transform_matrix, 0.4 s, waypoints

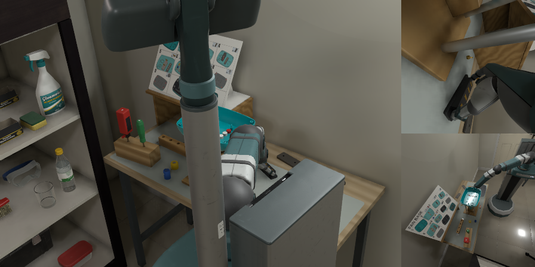R 472 -642 22, -18 -55 -81, 95 -32 1, 58, tips 15 -2 125, 15 98 125, 6 43 69. Base. Camera -494 571 1194, 62 -57 -54, -71 -70 -7
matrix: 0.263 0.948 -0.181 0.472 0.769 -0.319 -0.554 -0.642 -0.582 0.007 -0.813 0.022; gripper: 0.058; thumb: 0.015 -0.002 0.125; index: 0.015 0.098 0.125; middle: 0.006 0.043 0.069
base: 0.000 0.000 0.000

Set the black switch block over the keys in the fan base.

matrix: 0.398 0.897 -0.194 0.463 0.799 -0.443 -0.406 -0.639 -0.450 0.007 -0.893 0.023; gripper: 0.043; thumb: 0.016 0.003 0.125; index: 0.015 0.092 0.126
base: -0.001 0.000 0.000
